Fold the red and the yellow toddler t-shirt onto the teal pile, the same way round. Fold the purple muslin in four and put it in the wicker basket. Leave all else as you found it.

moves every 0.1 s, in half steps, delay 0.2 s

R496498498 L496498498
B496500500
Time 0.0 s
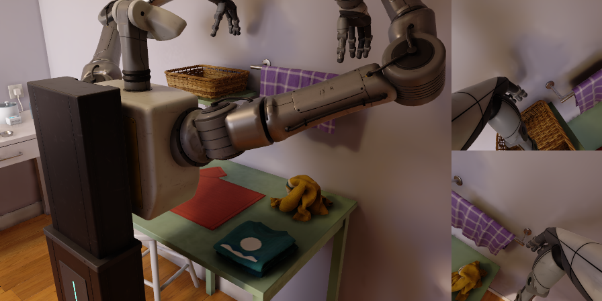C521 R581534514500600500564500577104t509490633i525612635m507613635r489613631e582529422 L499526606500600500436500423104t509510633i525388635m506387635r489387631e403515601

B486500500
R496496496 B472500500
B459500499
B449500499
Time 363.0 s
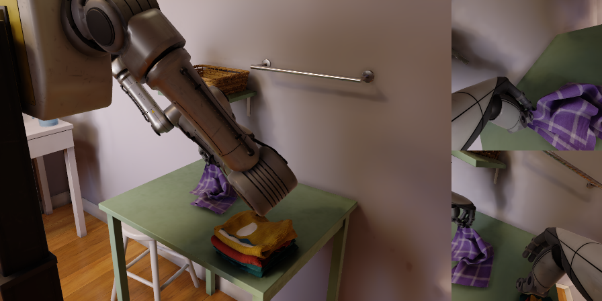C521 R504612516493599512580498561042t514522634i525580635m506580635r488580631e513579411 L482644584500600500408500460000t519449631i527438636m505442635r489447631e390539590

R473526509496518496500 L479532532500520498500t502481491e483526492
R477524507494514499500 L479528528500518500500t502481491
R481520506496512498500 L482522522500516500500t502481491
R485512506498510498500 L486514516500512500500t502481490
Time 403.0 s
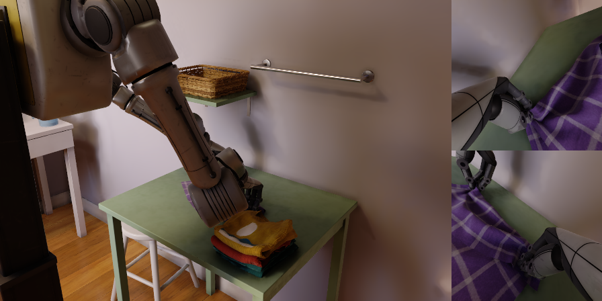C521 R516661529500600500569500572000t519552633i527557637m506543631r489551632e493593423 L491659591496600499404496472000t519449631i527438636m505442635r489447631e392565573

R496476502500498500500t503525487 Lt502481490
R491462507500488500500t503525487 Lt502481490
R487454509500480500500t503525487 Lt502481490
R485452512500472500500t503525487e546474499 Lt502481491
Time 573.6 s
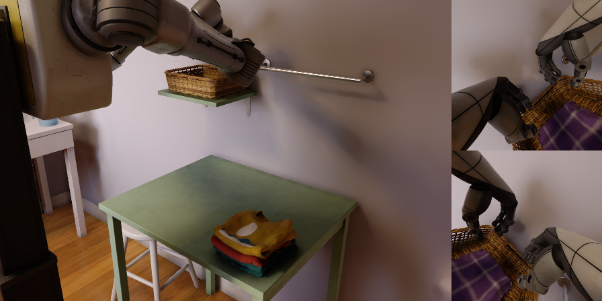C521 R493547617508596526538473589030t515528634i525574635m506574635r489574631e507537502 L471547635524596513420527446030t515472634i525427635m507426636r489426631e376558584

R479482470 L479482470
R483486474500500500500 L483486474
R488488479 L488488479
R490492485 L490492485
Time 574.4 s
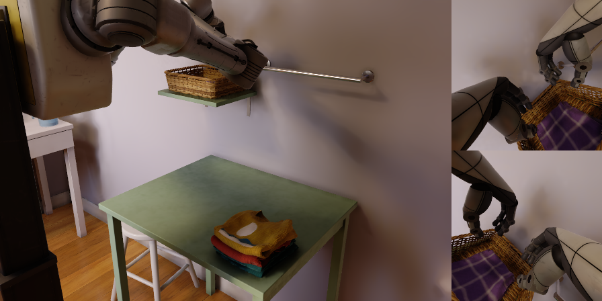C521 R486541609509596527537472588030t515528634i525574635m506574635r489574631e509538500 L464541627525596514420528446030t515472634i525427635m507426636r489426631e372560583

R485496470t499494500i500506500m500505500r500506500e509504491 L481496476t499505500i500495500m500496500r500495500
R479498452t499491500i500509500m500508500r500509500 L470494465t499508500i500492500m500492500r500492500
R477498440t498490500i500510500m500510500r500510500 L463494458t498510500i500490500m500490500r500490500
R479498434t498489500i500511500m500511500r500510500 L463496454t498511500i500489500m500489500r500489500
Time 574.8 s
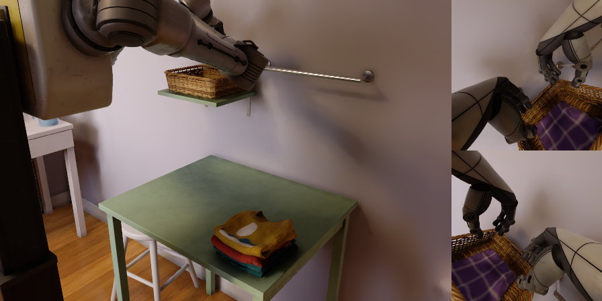C521 R485541606509596527537472588035t514525634i525576635m506576635r489577631e509538499 L462541625525596514420529447033t515474634i525424635m507424636r489424631e370561583

R482498432t498489500i500511500m500511500r500511500 L463496456t498511500i500489500m500489500r500489500
R490500431t498489500i500511500m500511500r500511500 L465496458t498511500i500489500m500489500r500489500e485514490
R494500430t498489500i500510500m500511500r500511500 L468498461t498511500i500489500m500489500r500490500
R498500430498502500500t498489499i500510500m500511500r500511500 L472498461t498511500i500490500m500490500r500490500
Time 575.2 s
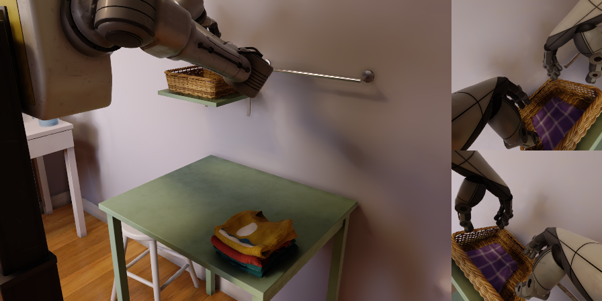C521 R480541593509596527537471588062t512512634i525590635m506590635r489590631e512543494 L454540616525596515421529447060t512487634i525411636m507411636r489410632e364564581

R502502431498504502500t498489499i500509500m500511500r500510500 L474498463498500500500t498511499i500490499m500490499r500489500
R507506433498506504500t498490499i500507500m500511500r500510500e517518468 L474500469496500498500t498510499i500493500m500489499r500490500
R513514434496508504500t499492499i500508500m500508500r500508500e518518464 L479500472t499509499i500494501m499490500r500491500
R519518436496510504500m500505500 L483502474498500498500r500494500
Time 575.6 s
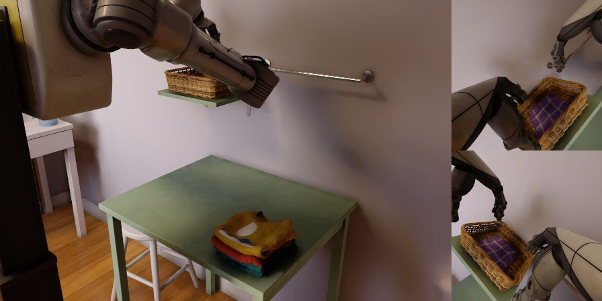C521 R480541579509596527539471588090t510498634i525604635m507604635r488605632e515548488 L448540609525596514421529446088t510501634i525397635m507397636r489397632e361567578

R523522437496510504500i500504500 L483502478498500496500i500496499m500497500
R525526439496508504500t500499500 L486504479496500496500i500497499
R526528441496508504500 L486504479i500497499
R526528445496508504500 L486504481498498498500
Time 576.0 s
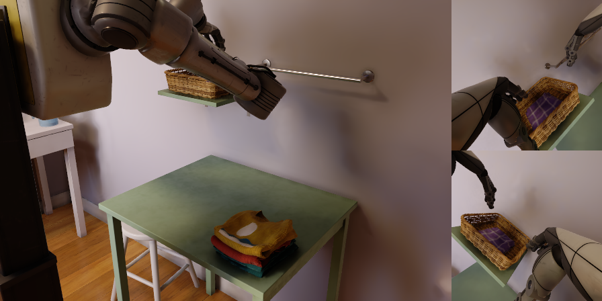C521 R483545566507596526545474585104t509490633i525612635m507613635r488613632e519554479 L444541604528595512422530446104t509510633i525391636m506388636r489387632e357570576

R528528445496508502500 L488504481498498498500
R530530446498508502500 L488504483498498496500
R530530446498508504500e516522440 L488506483
R531532448496508504500e514518440 L488506483498500498500
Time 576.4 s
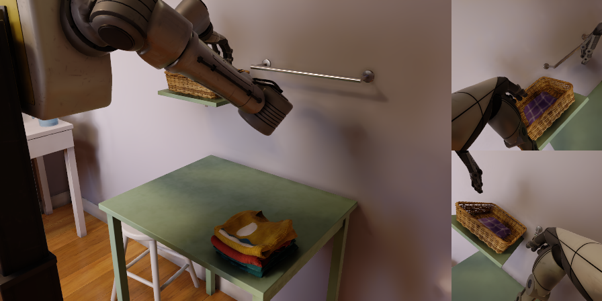C521 R489551554506597523551477583104t509490633i525611635m507613635r488613632e521560468 L441542600529595510423530444104t509510633i525388635m507387635r489387632e355572573

R531532450494508505500e510516443 L488506483
R531534452494508503500 L488506483498500500500
R531536452492508503500 L488508483
R531538454492508503500 L488508485
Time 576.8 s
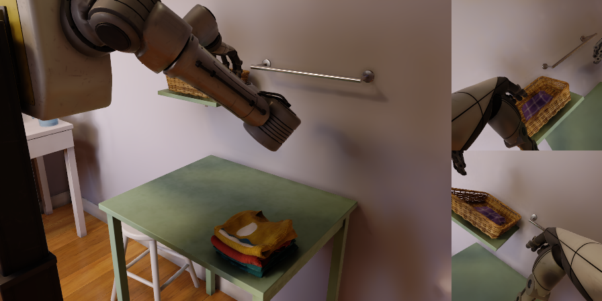C521 R495558544504598521556480580104t509490633i525611635m507613635r488613632e524565455 L438544597531595509423531444104t509510633i525388635m507387635r489387632e352575571

R531538456492508503500 L488508485500500502500e503512488
R532538458492508503500 L490510485e539530472
R532540458492508503500 L493510487498500502500e579546451
R532544460492510503500 L493510489e617552431
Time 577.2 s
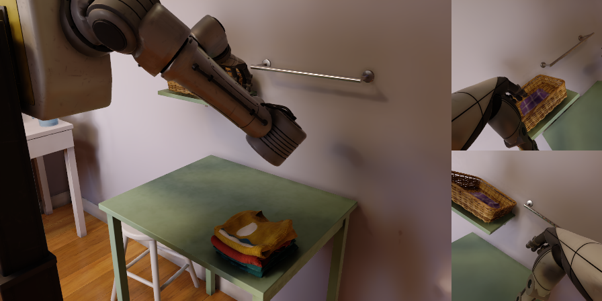C521 R502567534503599516561486578104t509490633i525611635m507613635r488613632e524568442 L436546594531595509423530443104t509510633i525388635m507387635r489387632e351577568

R532542462494508503500 L493512487e634542421
R529538467494506503500 L493514487500500504500e611526433
R523532473494506503500 L495510489498500504500e574510456
R516524482 L495506494e546504475
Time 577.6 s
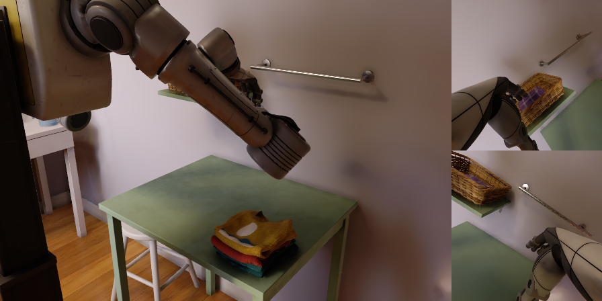C521 R509576526501599511566491574104t509490633i525611635m507613635r488613632e524570430 L434549592531595508423529443104t509510633i525388635m507387635r489387632e372587554

R509516489498504500500 L494506499e527502485
R503508494 Le513502493
L496500498
hold
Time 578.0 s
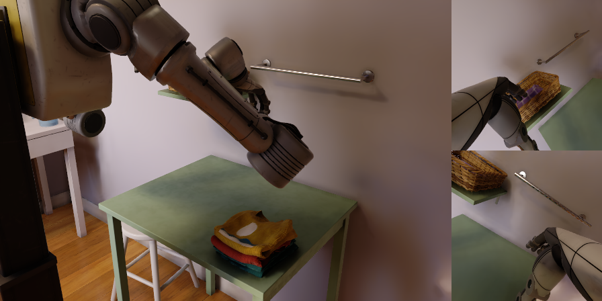C521 R513581522500600508568494573104t509490633i525611635m507613635r488613632e523571424 L434550591529595507423528443104t509510633i525388635m507387635r489387632e383589547

hold
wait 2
R498498500 L496498500
R496498502
L496498500
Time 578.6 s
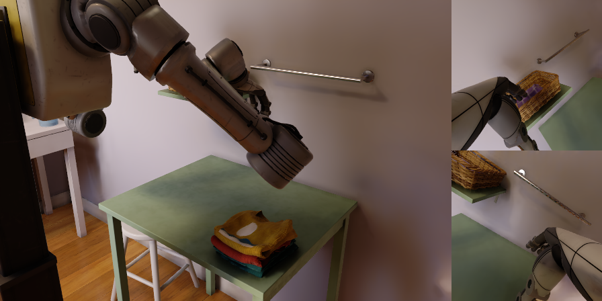C521 R513582521500600508569494572104t509490633i525611635m507613635r488613632e523571423 L433551591529596507423527443104t509510633i525388635m507387635r489387632e384589546

hold
hold
hold
hold
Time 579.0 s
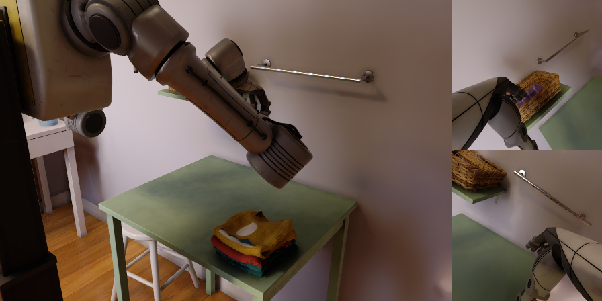C521 R513582522500600508569494572104t509490633i525611635m507613635r488613632e523571424 L433551591529596507423527443104t509510633i525388635m507387635r489387632e384589547

hold
hold
hold
hold
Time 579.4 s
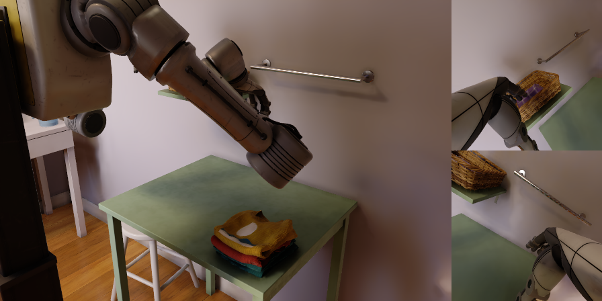C521 R513582522500600508569494572104t509490633i525611635m507613635r488613632e523571424 L433551591529596507423527443104t509510633i525388635m507387635r489387632e384589547

hold
hold
hold
hold
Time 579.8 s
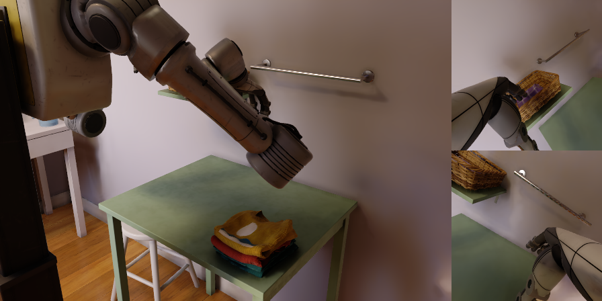C521 R513582522500600508569494572104t509490633i525611635m507613635r488613632e523571424 L433551591529596507423527443104t509510633i525388635m507387635r489387632e384589547

done
